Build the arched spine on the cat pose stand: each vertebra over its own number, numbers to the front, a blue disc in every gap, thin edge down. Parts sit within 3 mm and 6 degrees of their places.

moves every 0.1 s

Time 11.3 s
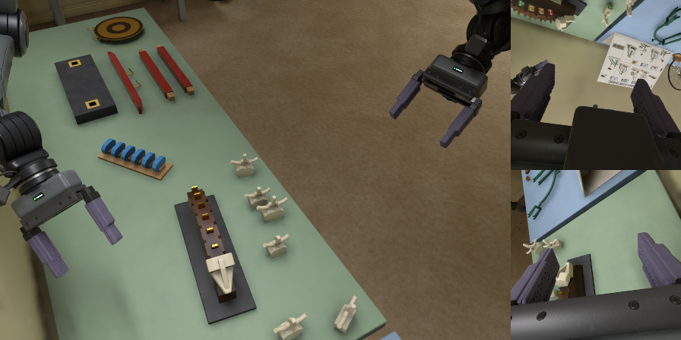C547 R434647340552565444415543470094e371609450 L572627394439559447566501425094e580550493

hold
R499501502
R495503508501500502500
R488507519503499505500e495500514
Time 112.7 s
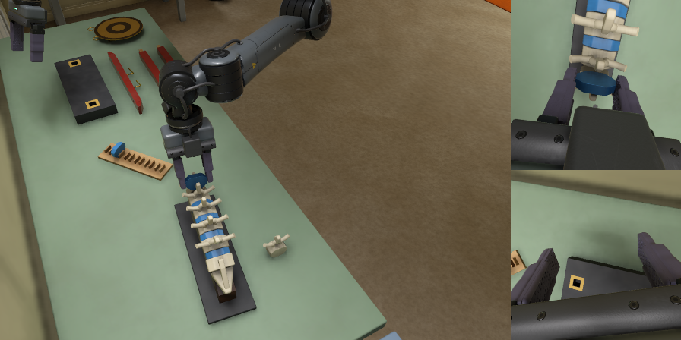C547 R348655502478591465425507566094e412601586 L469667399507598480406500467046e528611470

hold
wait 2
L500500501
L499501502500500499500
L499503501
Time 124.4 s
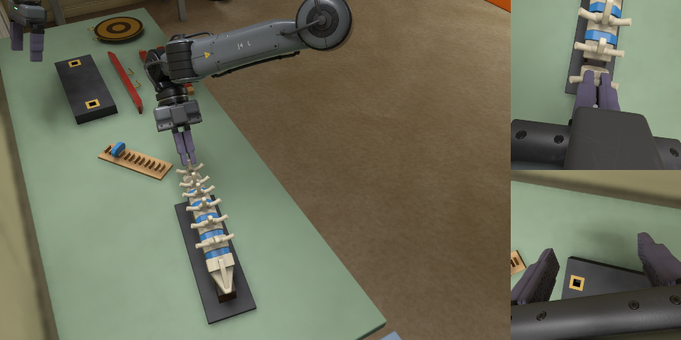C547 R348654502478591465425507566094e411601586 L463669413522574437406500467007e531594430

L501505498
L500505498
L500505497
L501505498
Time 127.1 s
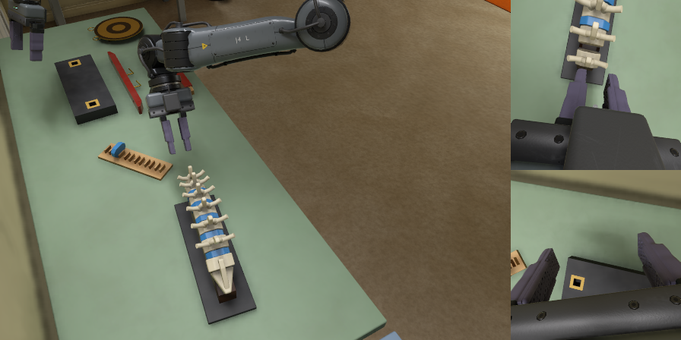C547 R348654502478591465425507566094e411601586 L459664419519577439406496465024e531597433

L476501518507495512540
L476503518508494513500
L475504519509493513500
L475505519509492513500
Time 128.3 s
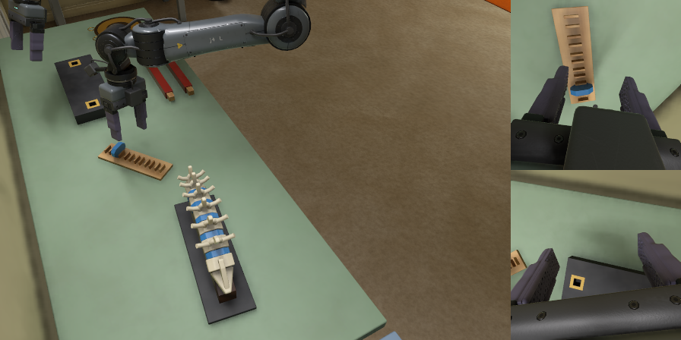C547 R348654502478591465425507566094e411601586 L422674446496599484440484422064e515611462

L473514521511487501500
L475516520510488499500
L477519518509489498500
L482521513506491498500
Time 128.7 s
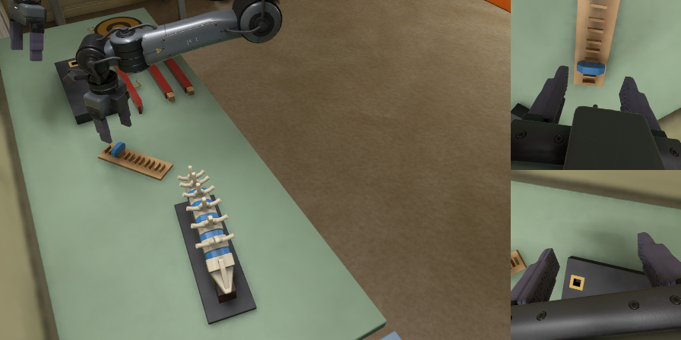C547 R348654502478591465425507566094e411601586 L411682455499600498455498411064e501611472

L487520510504495499500
L494516505502498500500
L498511501500499500500
L500505500
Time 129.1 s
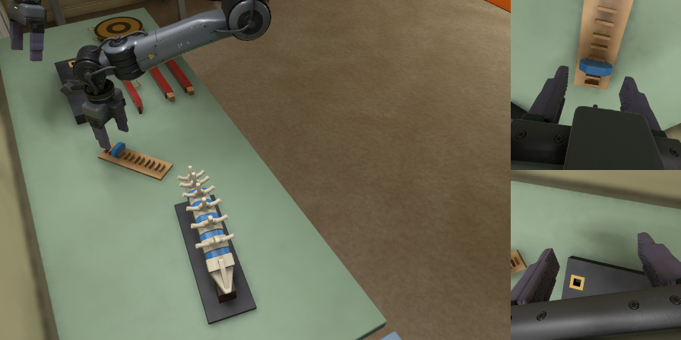C547 R348654502478591465425507566094e411601586 L409688456500600500458500409064e495610473

hold
hold
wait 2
L500504500500500500496
L500510500
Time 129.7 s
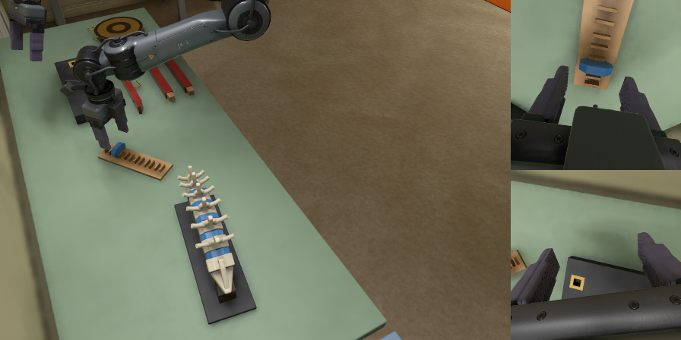C547 R348654502478591465425507566094e411601586 L409688457500600500458500409064e494610473

L500515499
L500517499500501501500
L500516500
L500513500
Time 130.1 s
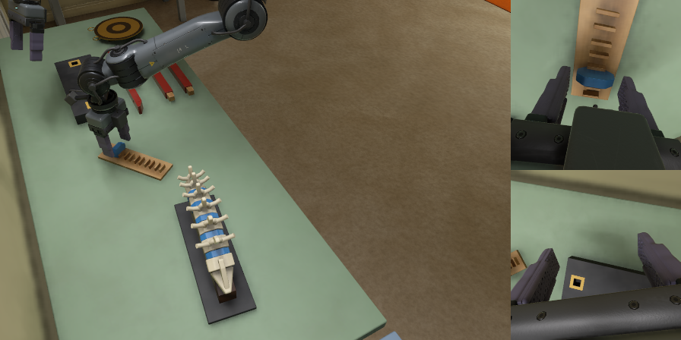C547 R348654502478591465425507566094e411601586 L409696456500600500458500409060e493610472

L499508500500500500500
L499504500
L500502501
hold
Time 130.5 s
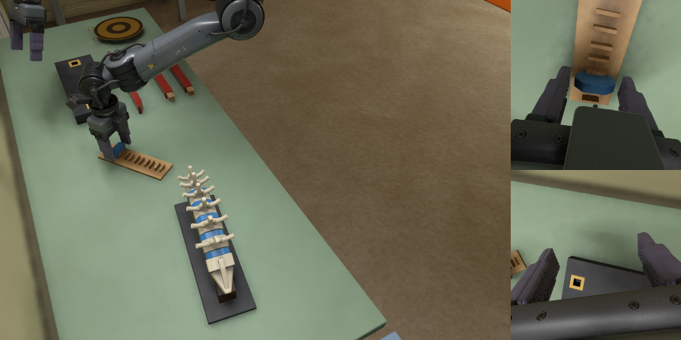C547 R348654502478591465425507566094e411601586 L409698456500600500457500409060e491609472

hold
L500500500500500500472
hold
hold
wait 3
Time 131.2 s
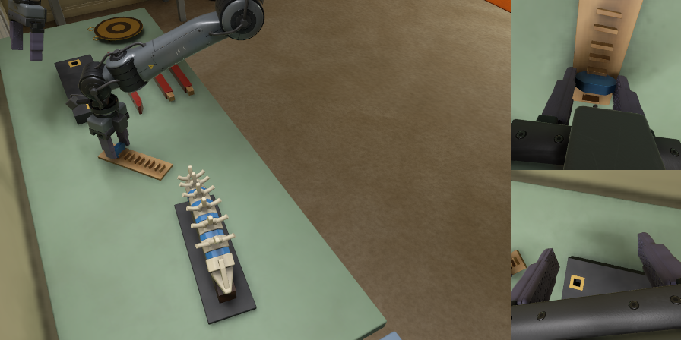C547 R348654502478591465425507566094e411601586 L409699456500600500457500409046e491609472

hold
hold
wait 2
L500497500
L501492500
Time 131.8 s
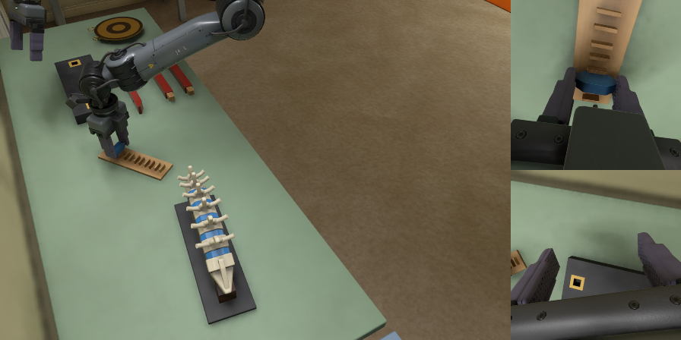C547 R348654502478591465425507566094e411601586 L409697456500600500457500409045e492610472

L501485499
L502478498499501500500
L507472493498503502500
L514470488496507503500
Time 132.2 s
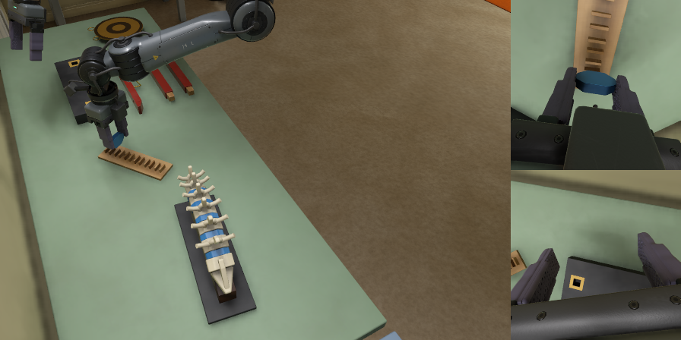C547 R348654502478591465425507566094e411601586 L411687454497600498454497411045e497611472

L521470483494511504500
L525471479492513504500
L529473476491514502500
L532476474491515500500
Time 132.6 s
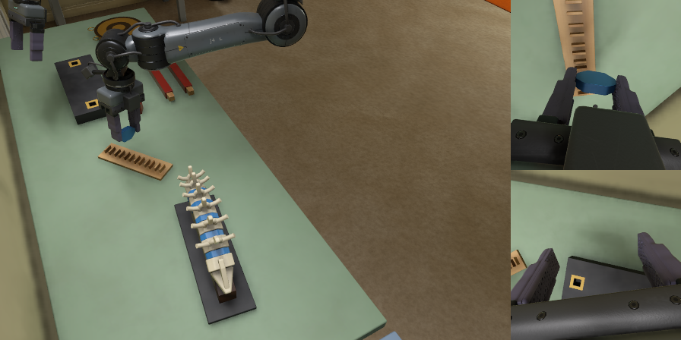C547 R348654502478591465425507566094e411601586 L423674445491599487438484423045e514612468

L534478472491516498500
L535480472492515496500
L535482472492515494500
L535484473492514492500
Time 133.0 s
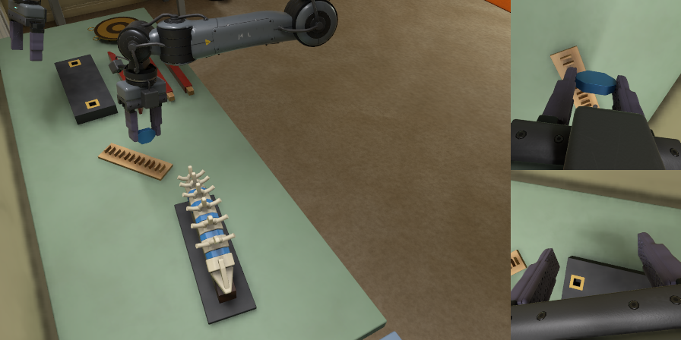C547 R348654502478591465425507566094e411601586 L438665432493597476420480443045e529609463

L536486472493513490500
L535487473495512489500
L533489475495511488500e510497499
L532492476496510487500e508497497
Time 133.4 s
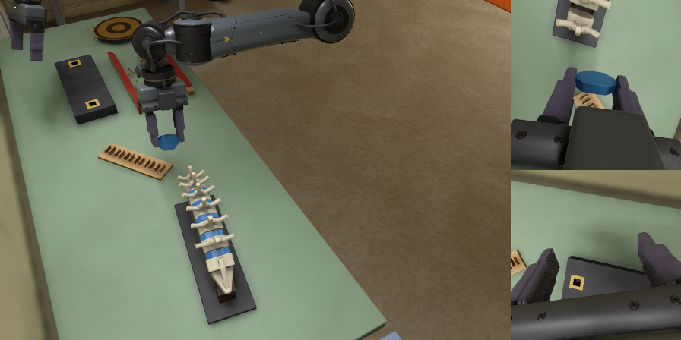C547 R348654502478591465425507566094e411601586 L454660421505595468409491460045e537607461

L530496475497508489500e509496498
L527501478498505492500
L520510482499503495500
L511519486
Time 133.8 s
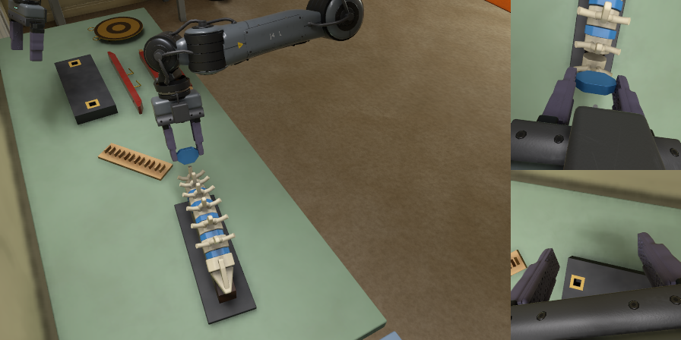C547 R348654502478591465425507566094e411601586 L464662412512593465406500467045e541605459

L506522489
L503519492
L502514495
L500508497
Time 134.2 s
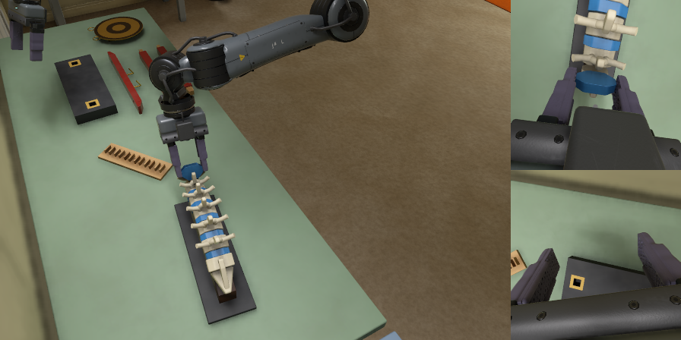C547 R348654502478591465425507566094e411601586 L465669408512593465406500467045e542603454

L500504499
hold
hold
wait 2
L500501501
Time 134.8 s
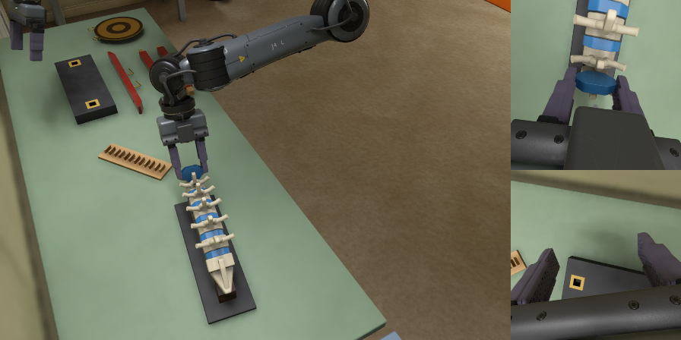C547 R348654502478591465425507566094e411601586 L465671408512593465406500467045e542603453

L500503501
L500504499
L500504498
L500505498
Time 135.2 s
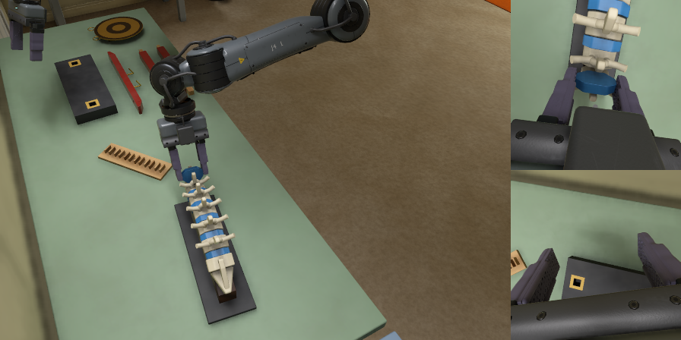C547 R348654502478591465425507566094e411601586 L465672408512593465406500467045e542602452

L501505498
L501504498
L501504498
L500505498
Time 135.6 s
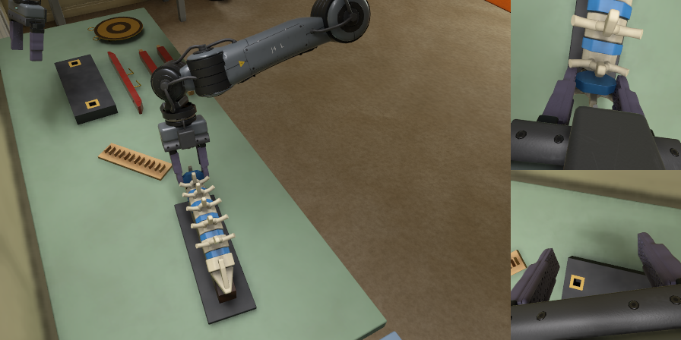C547 R348654502478591465425507566094e411601586 L466674407512593465406500467045e542602451

L500505498
L501505499
L501505499
L501505498
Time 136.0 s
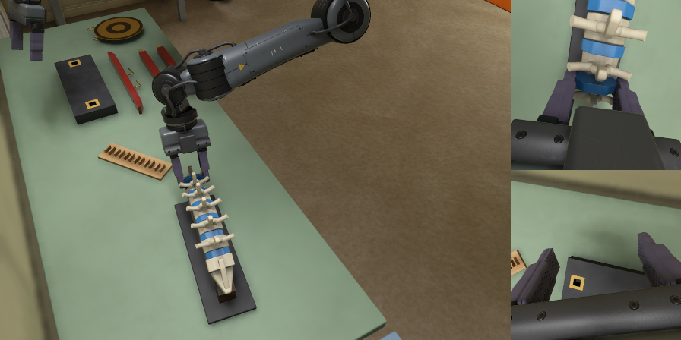C547 R348654502478591465425507566094e411601586 L466677407512593465406500467045e542602450

L501504497
L501504498
L500505499
L500505499
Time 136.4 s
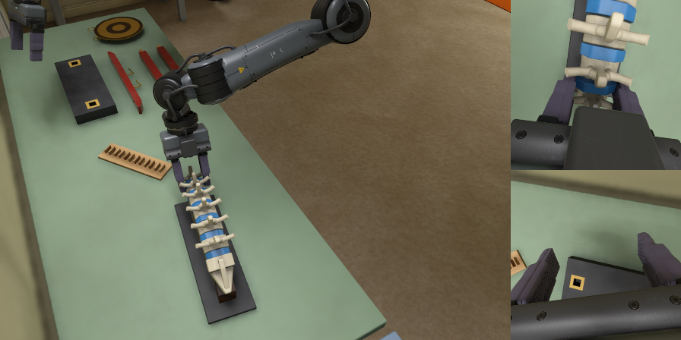C547 R348654502478591465425507566094e411601586 L466679406512593465406500467045e541601448

L501504498
hold
hold
R500499500 L500500500
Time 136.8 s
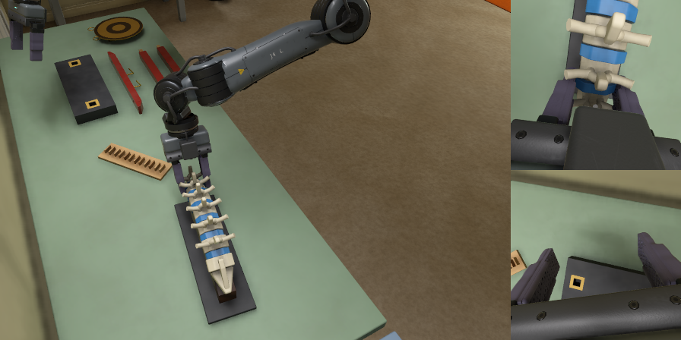C547 R348654502478591465425507566094e411600586 L466679405512593465406500467045e541601448

hold
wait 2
L500500500500500500510
L500500500500500500508
hold
